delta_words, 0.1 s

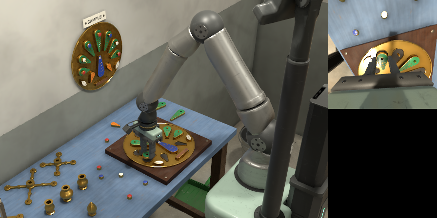R -58 1067 1318, -1 100 0, -68 -1 73, 33. Camera 1124, 0 55 83, 100 0 0

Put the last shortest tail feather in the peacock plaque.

R down 5 close 32
